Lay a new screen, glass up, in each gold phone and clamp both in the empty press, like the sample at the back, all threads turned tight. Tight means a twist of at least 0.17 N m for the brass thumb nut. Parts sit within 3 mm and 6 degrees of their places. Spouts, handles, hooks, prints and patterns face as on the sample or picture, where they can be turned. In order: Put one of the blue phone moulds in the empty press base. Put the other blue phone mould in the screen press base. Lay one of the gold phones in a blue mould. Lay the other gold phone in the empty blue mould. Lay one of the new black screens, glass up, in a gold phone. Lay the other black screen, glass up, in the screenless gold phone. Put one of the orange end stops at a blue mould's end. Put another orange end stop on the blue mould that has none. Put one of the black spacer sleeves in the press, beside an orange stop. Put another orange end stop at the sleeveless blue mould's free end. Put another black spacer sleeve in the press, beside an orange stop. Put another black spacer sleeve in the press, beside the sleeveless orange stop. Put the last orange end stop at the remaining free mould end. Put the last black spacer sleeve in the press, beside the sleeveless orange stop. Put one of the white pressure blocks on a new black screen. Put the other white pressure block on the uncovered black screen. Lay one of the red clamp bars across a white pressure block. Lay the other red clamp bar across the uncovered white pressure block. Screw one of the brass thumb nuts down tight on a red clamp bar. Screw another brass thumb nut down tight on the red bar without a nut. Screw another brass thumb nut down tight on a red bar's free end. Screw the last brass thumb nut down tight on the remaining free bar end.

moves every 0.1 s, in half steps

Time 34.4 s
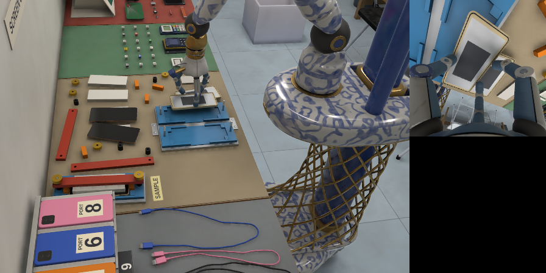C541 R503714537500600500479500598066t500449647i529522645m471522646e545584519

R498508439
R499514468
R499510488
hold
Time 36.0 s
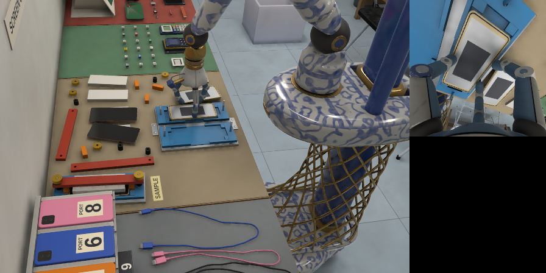C541 R503719529501600499481501598066t500449647i529522645m471522646e542587516

R500504500
R500504502i496494498m504494498
Rt500508499i501497499m499497499
R500498502t500502500i510502501m490502501
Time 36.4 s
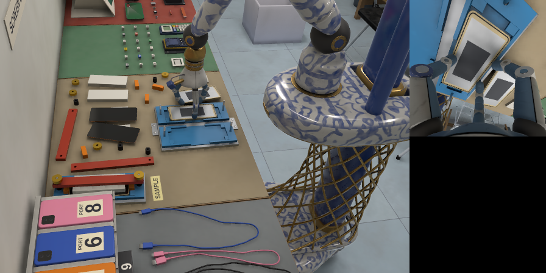C541 R503720529501600499481501598066t500449647i529522645m471522645e542587516

R500498502t500497500i517506501m483506501
Ri518506501m482506501
Rt500496500
Rt500498500i505502500m495502500
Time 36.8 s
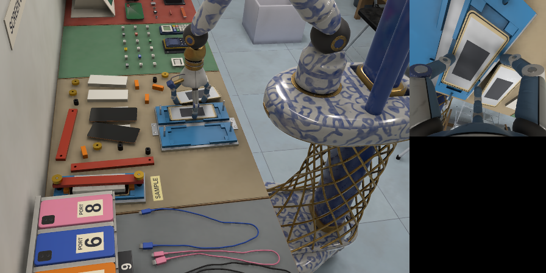C541 R502720529501600499481501598092t500446647i546527646m454527646e542587516

R500498500
R502490502
R501480506t500499500i501500500m499500500
R504480521500496500500
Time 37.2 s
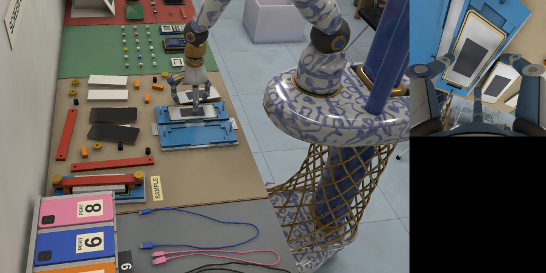C541 R503717530500600499481501598093t500445647i547527646m453527647e543586516

R506486539500492500500
R510492561500488500500
R512498578500486500500
R514502582500486500500
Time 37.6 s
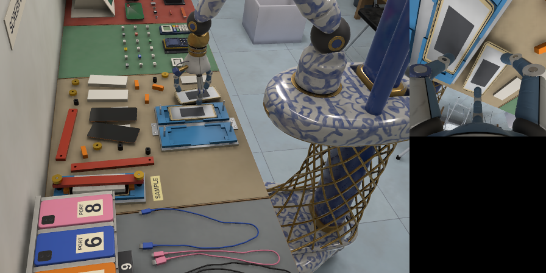C541 R505716545500600499472502596094t500445647i548527646m453527646e544584525

R513506574500486500500
R509510551500490500500
R503514528500494498500
R501510512
